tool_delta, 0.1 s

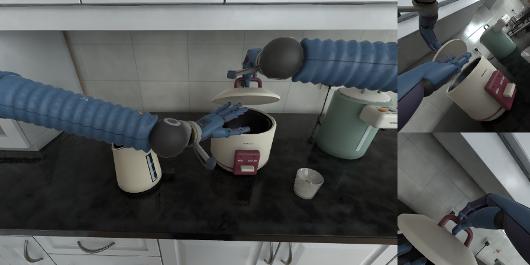R 164 180 627, 1 79 61, 3 -62 79, 9, tips 15 29 144, 23 53 143, 6 53 143, -11 57 138. L 77 340 490, 38 81 44, -53 58 -61, 55, tips 77 -101 99, 36 -165 106, 6 -177 112, -25 -167 107. Camera 514, 0 52 85, 100 0 0

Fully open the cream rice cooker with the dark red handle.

R500500499500500500497t500499500i500499500m500501500r500499500 L500498500500500500499t500499500i500500500m500500500r500500500
